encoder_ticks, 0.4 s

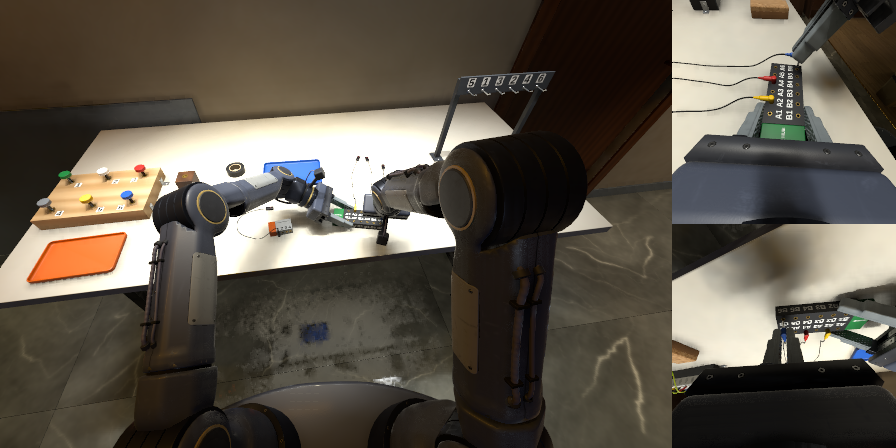R joints -38 41 -35 100 -20 20 36, 575 -143 55, 50 -7 -87, 14 99 0, 7. L joints -1 71 7 54 36 66 69, 608 -54 17, -12 -86 -50, -99 14 0, 55. Torso joints 422. Camera 49 -2 632, 65 -2 -76, -3 -100 0
1612,2518,1651,3190,1817,2276,2459,7,2033,2851,2131,2660,2463,2801,2835,55,422

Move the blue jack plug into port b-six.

1619,2539,1652,3193,1819,2252,2464,0,2030,2860,2124,2659,2454,2793,2835,45,421
